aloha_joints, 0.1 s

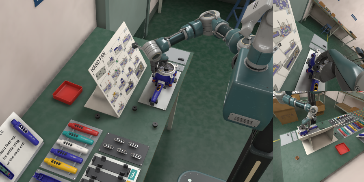R joints 66 55 -86 103 54 -110 148, 469 -314 857, 0 0 -100, -17 -99 0, 28, tips 15 25 124, 24 68 126, 6 68 125, -10 41 64, -22 40 57. Torso joints 711. Base. Camera 184 906 1963, 21 -66 -72, -94 -35 5
[1.148, 0.956, -1.499, 1.804, 0.934, -1.922, 2.592, 0.29, 0.015, 0.025, 0.124, 0.024, 0.068, 0.126, 0.006, 0.068, 0.125, -0.010, 0.041, 0.064, -0.022, 0.040, 0.057, 0.711, 0.000, 0.000, 0.000]

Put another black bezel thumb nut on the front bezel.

[1.152, 0.958, -1.496, 1.811, 0.938, -1.930, 2.592, 0.33, 0.015, 0.022, 0.124, 0.024, 0.071, 0.125, 0.006, 0.071, 0.125, -0.010, 0.041, 0.065, -0.022, 0.040, 0.058, 0.711, 0.000, 0.000, 0.000]
